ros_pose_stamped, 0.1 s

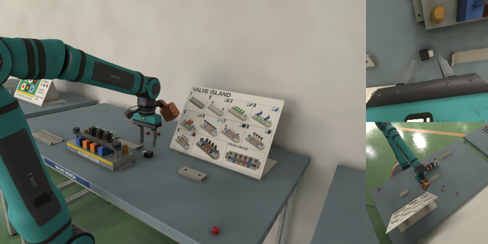R 449 -62 64, 0 0 -100, 16 99 0, 52. Camera -385 -568 469, 88 37 -31, 40 -92 4
pose: {position: {x: 0.4488, y: -0.0624, z: 0.0636}, orientation: {x: -0.078, y: -0.997, z: 0.000, w: 0.000}}
gripper: {position: 0.0523}

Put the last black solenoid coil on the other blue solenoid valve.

pose: {position: {x: 0.4480, y: -0.0622, z: 0.0449}, orientation: {x: -0.078, y: -0.997, z: 0.001, w: -0.001}}
